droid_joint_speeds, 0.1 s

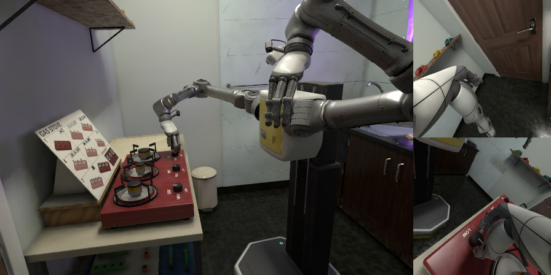R joints 79 76 -74 114 128 -61 -57, 537 -225 115, 0 0 -100, -21 98 0, 45, tips 14 21 134, 26 81 136, 7 82 136, -11 44 71. L joints 110 120 -62 117 -88 111 -120, 342 481 407, 0 0 -100, -71 -70 0, 104, tips 9 10 133, 25 -112 135, 6 -113 135, -11 -113 131. Torso joints 656. Base. Camera 645 1019 535, -21 -94 -28, -97 23 -4

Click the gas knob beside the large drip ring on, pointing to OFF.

[-0.08, -0.04, -0.03, 0.01, -0.08, 0.07, -0.02, 0.58, 0.000, 0.000, 0.000, 0.000, 0.000, 0.000, 0.000, 0.000, 0.000, 0.000, 0.000, 0.000, 0.00, 0.01, 0.00, 0.00, 0.00, -0.01, -0.01, 0.00, 0.000, 0.000, 0.000, 0.000, 0.000, 0.000, 0.000, 0.000, 0.000, 0.000, 0.000, 0.000, 0.001, 0.000, 0.000, 0.00]
